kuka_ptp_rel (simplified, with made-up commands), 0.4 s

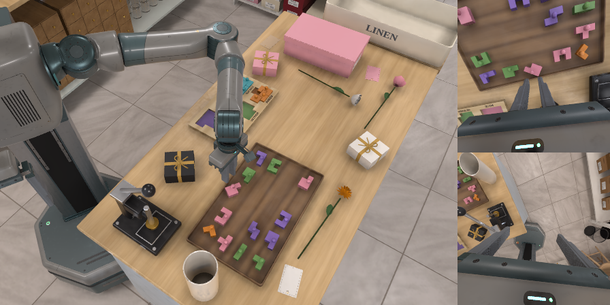R joints 119 15 -85 93 -61 100 -99, 521 1 401, 0 0 -100, 0 -100 0, 128. L joints 55 82 -56 112 85 -91 54, 465 533 84, -1 0 -100, 43 -90 0, 24. Torso joints 766. Base. Camera 1048 244 1142, -51 25 -82, 45 89 0

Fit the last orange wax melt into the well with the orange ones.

R: PTP_REL {A1 0.03, A2 -0.03, A3 0.01, A4 0.04, A5 0.02, A6 -0.01, A7 0.07}
L: PTP_REL {A1 4.34, A2 -12.65, A3 -0.22, A4 -4.66, A5 -4.13, A6 -6.77, A7 -0.14}
